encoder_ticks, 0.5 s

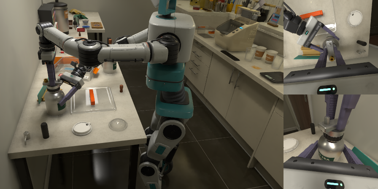R joints 60 6 -83 62 -101 17 -19, 595 191 873, 40 80 -45, 89 -46 0, 99. L joints 89 24 -83 61 -94 95 -125, 592 187 977, 0 -1 -100, -32 95 0, 29. Torso joints 388. Base. Camera 73 1150 1521, 6 -86 -50, -99 -11 7
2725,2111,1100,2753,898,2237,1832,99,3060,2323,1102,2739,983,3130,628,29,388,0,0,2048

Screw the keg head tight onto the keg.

2726,2110,1099,2752,896,2238,1831,89,3063,2320,1095,2731,986,3130,228,1,388,0,0,2048
